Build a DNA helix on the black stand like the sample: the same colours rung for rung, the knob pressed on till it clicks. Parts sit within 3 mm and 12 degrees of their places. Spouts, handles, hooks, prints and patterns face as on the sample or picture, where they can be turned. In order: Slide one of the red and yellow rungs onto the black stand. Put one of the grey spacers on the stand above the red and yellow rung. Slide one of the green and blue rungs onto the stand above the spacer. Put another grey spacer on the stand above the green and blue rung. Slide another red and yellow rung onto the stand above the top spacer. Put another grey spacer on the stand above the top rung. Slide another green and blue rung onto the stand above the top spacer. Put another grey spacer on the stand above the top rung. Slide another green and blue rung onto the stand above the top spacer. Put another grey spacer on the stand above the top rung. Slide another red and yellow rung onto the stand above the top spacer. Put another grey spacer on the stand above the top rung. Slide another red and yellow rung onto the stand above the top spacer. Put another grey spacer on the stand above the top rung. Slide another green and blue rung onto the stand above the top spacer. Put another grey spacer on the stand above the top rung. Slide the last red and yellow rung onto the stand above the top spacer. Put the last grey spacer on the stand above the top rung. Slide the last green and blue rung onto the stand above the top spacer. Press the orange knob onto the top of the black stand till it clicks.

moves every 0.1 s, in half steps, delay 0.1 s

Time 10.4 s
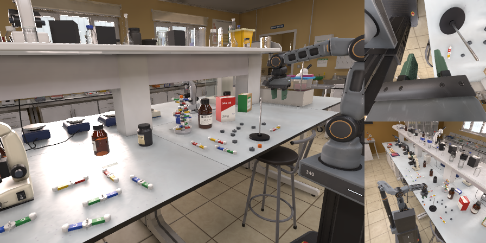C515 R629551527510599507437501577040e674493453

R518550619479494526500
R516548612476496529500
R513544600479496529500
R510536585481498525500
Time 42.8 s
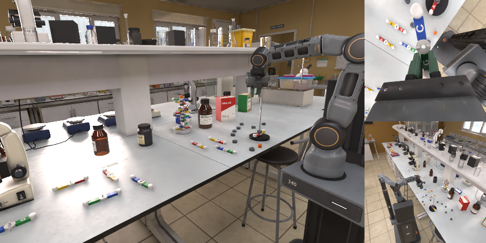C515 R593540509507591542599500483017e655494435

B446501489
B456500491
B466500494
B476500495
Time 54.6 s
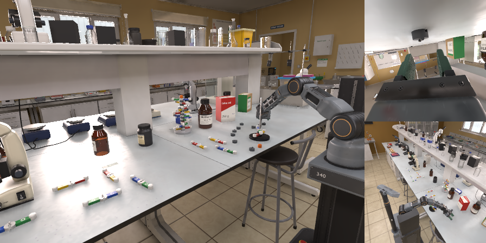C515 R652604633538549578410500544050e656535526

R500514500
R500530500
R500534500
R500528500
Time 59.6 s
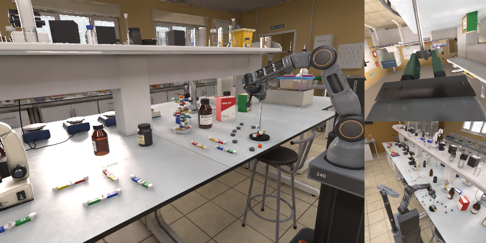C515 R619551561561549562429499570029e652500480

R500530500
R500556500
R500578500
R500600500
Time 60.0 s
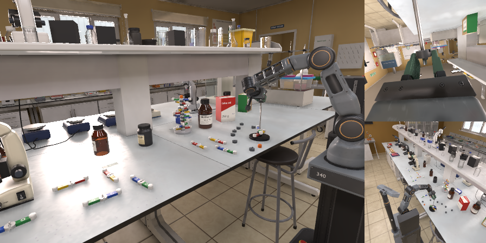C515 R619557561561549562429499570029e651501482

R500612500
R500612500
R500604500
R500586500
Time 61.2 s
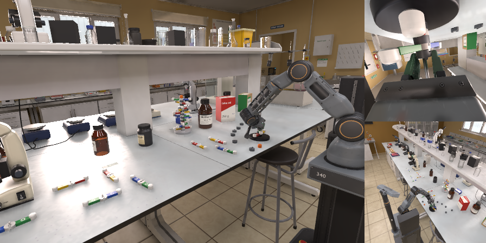C515 R619597561561549563429499570030e636513493

hold
hold
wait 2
R488486488499502503495
R475474476496508506500
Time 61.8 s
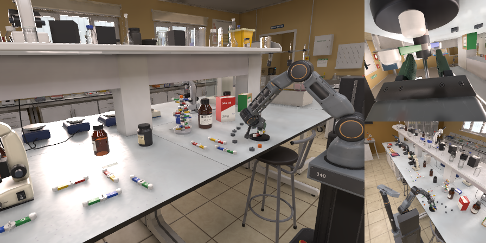C515 R619597561561549563429499570046e636513493

R451472466487524516500
R431480459478538524500
R411494459476548532500
R401506459479550537500
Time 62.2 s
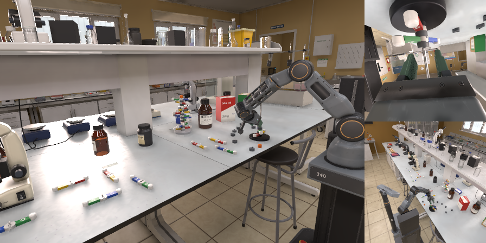C515 R610592554564561548441499581041e635513491

R395512462480552541500
R393514462484554544500
R392516465489556546500
R388516466494556548500
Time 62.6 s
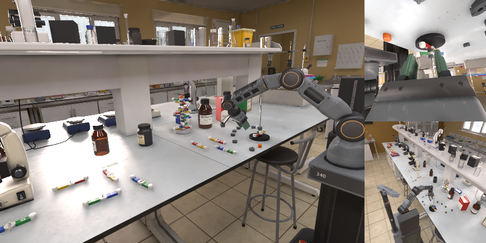C515 R588594546554583515475499597041e627522495

R387514469499556548500
R387514469503556549500
R386514472507558549500
R385512474514558548500
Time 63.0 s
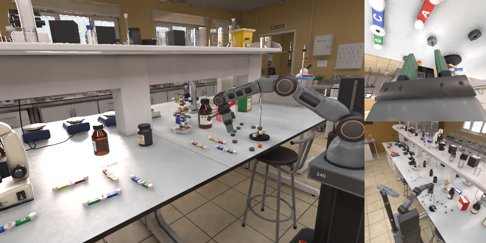C515 R565597539525597497515499599041e622529496

R386512476517556547500
R389510477520554544500
R394512479525552539500
R404514482527550534500
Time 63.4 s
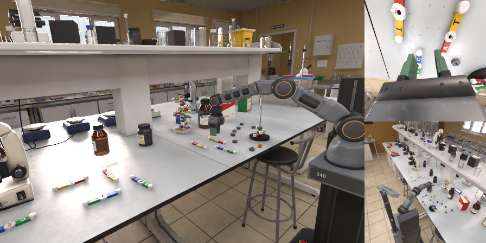C515 R541599533492600506554499584041e618532492

R423518487528546530500
R448522494523536523500
R471526499515524515500
R489526500509512507500
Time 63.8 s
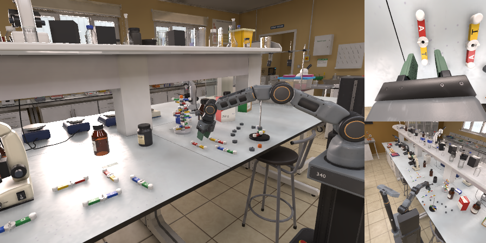C515 R524603530478593529578499562041e612536486

R497516499503504503500
R500506500501502502500
hold
hold
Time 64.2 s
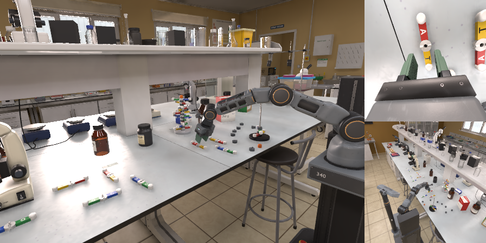C515 R523606530476591534582500557041e611538486

hold
hold
R502514499
R503530497
R503534497
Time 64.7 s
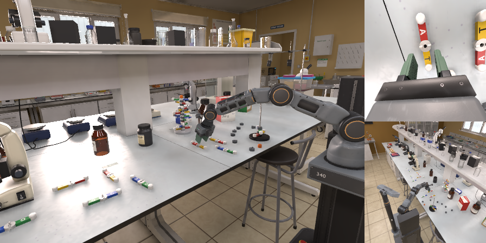C515 R523607530476591534582500557041e611538486

R500528500
R500522500
R500518500500500500460
hold
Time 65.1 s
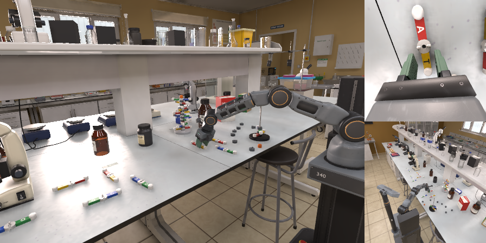C515 R523614530476591534582500557041e610540486

hold
hold
hold
hold
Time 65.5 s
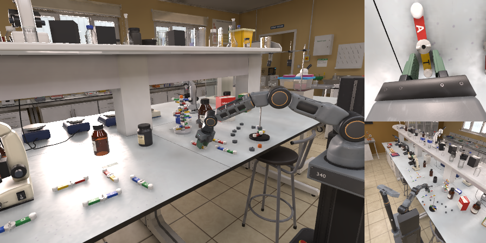C515 R523615530476591534582500557029e610541486

hold
hold
R500496500
R503478501
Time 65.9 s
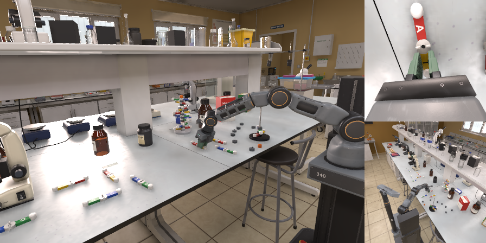C515 R523615530476591534582500557017e610541486

R510456502
R534434508500502500500
R560422514500506500500
R584418519500506500500
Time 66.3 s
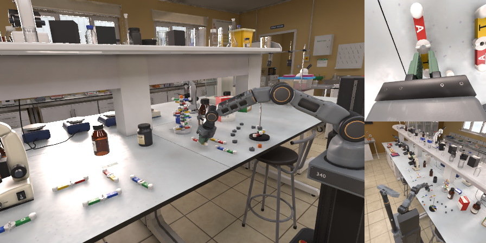C515 R526607531477591534582500557017e613534486

R596426523500506500500
R603430524500506500500
R606430525501506497500
R606430525501506497500
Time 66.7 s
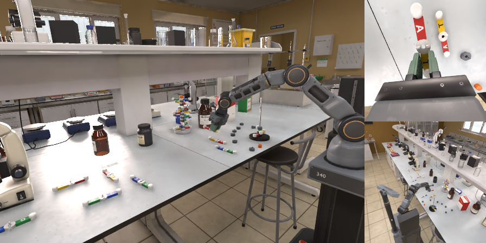C515 R546591535477591536585501553017e628515484

R606432525499506498500
R608432524499506498500
R606432525499506498500
R606432525500506500500
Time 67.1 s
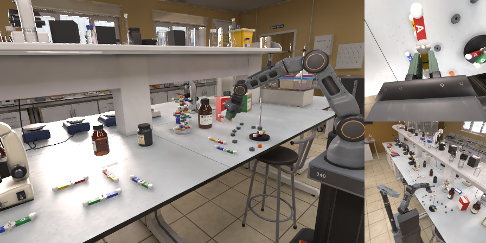C515 R568576541479591536587500550017e646502480

R606430525500506500500
R608430524499506498500
R606430525499506498500
R608432526499506498500
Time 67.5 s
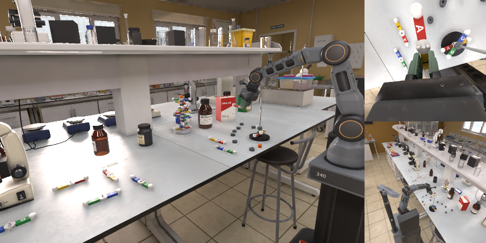C515 R591561546480591537589500546017e662495474

R606436525500506500500
R597448524500506500500
R582466520501506497500
R551496513
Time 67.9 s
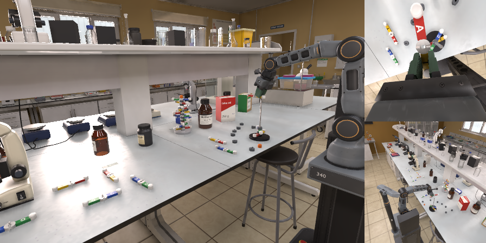C515 R613548551481591537590501543017e673493466

R522518506500502500500
R505518502
hold
R500500500
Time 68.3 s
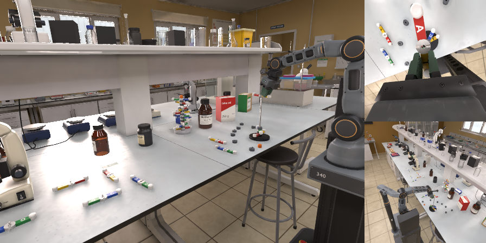C515 R620549553483591538591500541017e675493464

hold
hold
R500502500
R500504500499500498500
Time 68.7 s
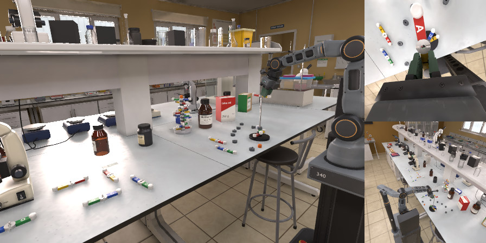C515 R620549553483591538591500541017e675493464

R500508500
R500510500
R500510500
R500510500
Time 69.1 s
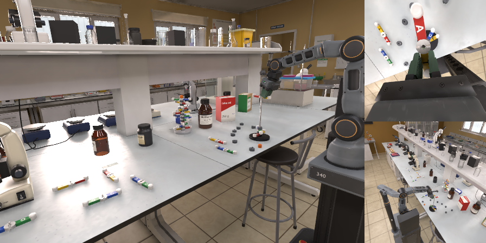C515 R620551553483591538591500541017e675493465

R500510500
R500510500
hold
R500502500
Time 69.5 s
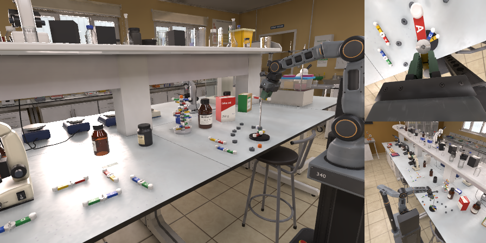C515 R620553553483591538591500541017e674493465

hold
hold
R500522500
R500548500
R500580500
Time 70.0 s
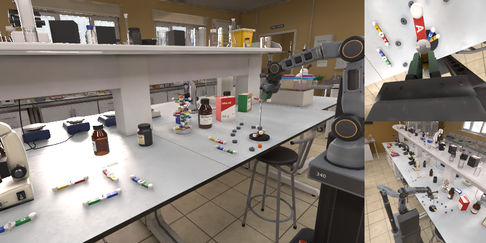C515 R620556553483591538591500541017e674493465

R500598500
R500610500
R500610500
R500602500
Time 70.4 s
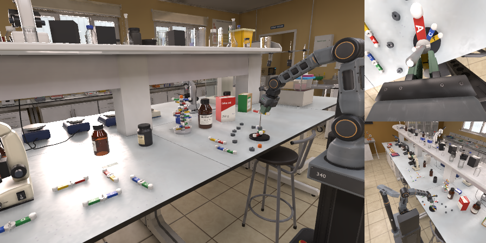C515 R620578553484591538591500541017e671494470

R500588500
R502566499
R500542500
R500522500
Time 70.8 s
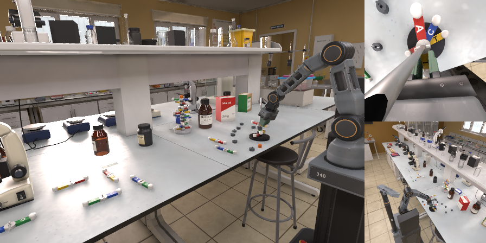C515 R620595553483591538591500541017e665496479

R500510500500500500518
hold
hold
R500500500
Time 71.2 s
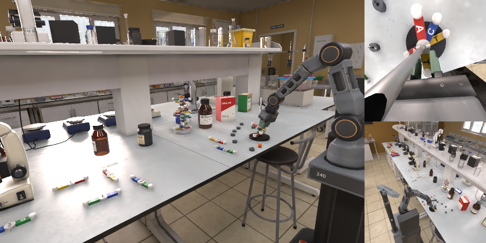C515 R620597553483591538591500541027e664497481

hold
hold
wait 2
R505486487497504499515
R506474472492510497500
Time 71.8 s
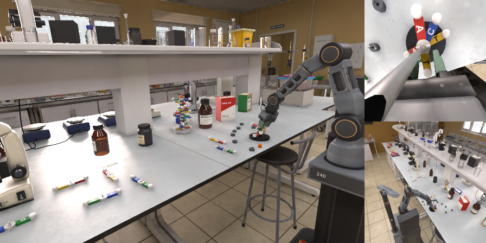C515 R620597553484591537591500541035e664497481

R484468461481526495500
R452474464470542491500
R423486476464550491500
R406494492463554494500
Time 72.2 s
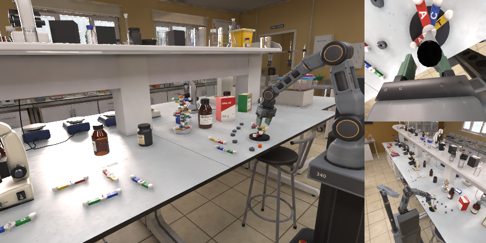C515 R614590546496597525598500519050e664496478

R414498512461556501500
R431496531461556505500
R454492552461560510500
R472492564460562513500
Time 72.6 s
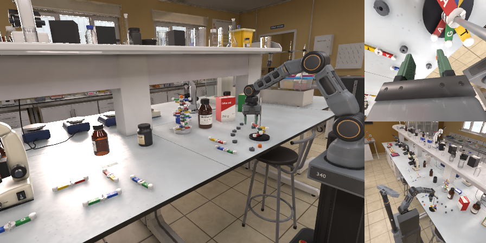C515 R597589549500600497597499477050e650504491

R487492573462562518500
R492492579464562524500
R494496585466562527500
R493502587466562534500
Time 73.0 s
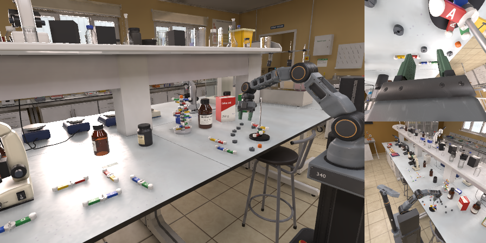C515 R594587565479594474577499436050e647516507

R485514589469560539500
R480524586473556544500
R469538582477554549500
R464548574481550549500
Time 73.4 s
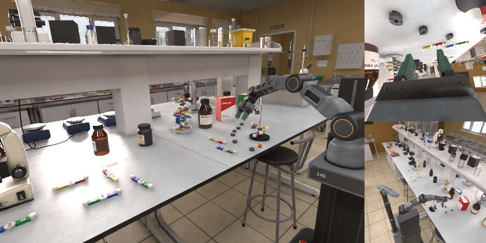C515 R590591583442575470543498410050e651530522

R469550554490546543500
R476548536495542535500
R488540518498530522500
R495532509500516511500
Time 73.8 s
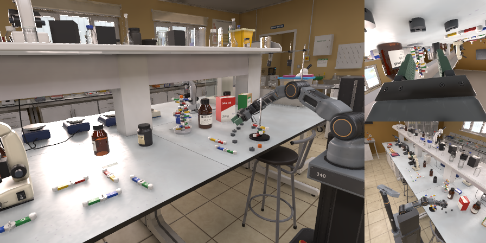C515 R584601594416552487514498401050e653539528

R499518503502508504500
hold
R499500498500500500500
hold
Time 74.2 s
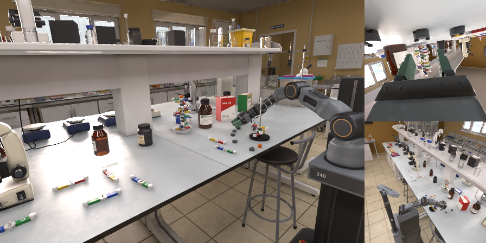C515 R584604595413549492508499400050e653540528

hold
R499516498
R499530498
R499534498
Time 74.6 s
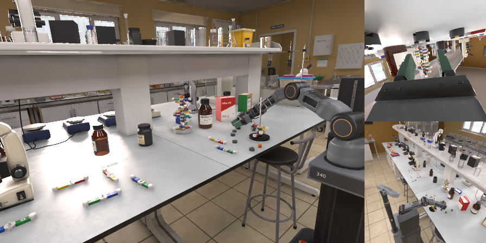C515 R584606594413549492509499400050e653541528

R500528500
R500522500
R500516500500500500460
R500508500500500500460
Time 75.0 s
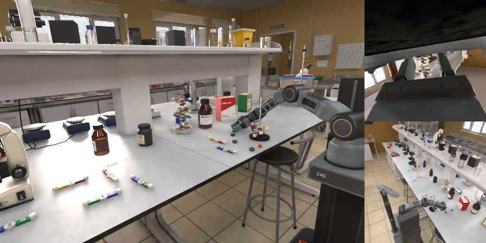C515 R584612594413549492509499400050e653545530

R500504500500500500460
R500500500500500500460
R500500500500500500461
hold
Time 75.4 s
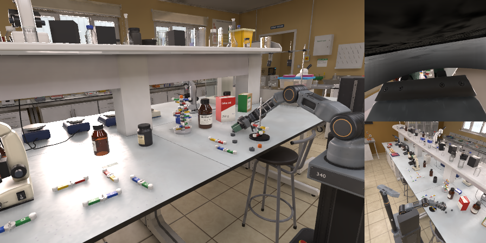C515 R584612594413549492509499400030e653545530

R500496500
R501478497
R503456497501500502500
R516430487
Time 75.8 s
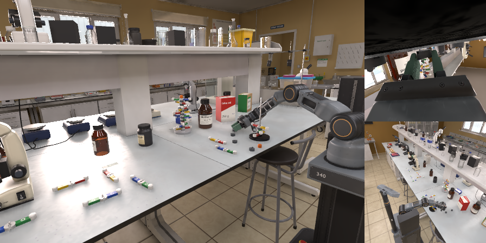C515 R584609594413549492509499400029e653544530

R530412474500498500500
R544404464500498496500
R550404459499500492500
R555404460499504492500
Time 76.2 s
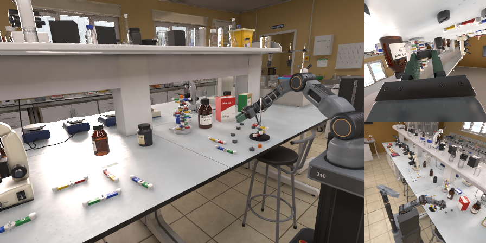C515 R591591589414550492509499400029e657529523

R556406463500512496500
R555404466501518502500
R553402465500524506500
R546402459499524507500
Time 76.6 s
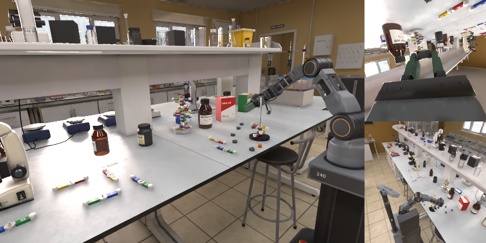C515 R603570581414551501498499400029e665511509

R540406451499522507500
R534410440500516504500
R530418431500512500500
R523436430499508498500
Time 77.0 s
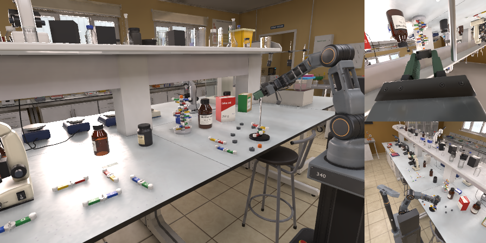C515 R611551570413548514483499401029e671498488

R517460437498506496500
R508492462
R503516486499502498500
R499518498
